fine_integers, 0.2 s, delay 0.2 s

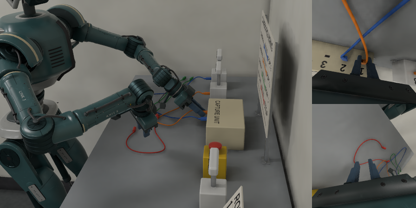R 443 -163 955, -11 48 -87, -63 64 44, 26. L 619 100 894, 73 -1 -69, 1 100 0, 16. Base. Camera 704 -1265 1587, -17 89 -43, 98 17 -5
44308,-16253,95531,-10359,27822,7791,2588,61915,9964,89392,128,23271,-63,1593,0,0,0

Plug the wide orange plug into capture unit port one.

44274,-16248,95549,-10359,27817,7786,2588,61929,9954,89400,112,23286,-53,3093,2,4,1
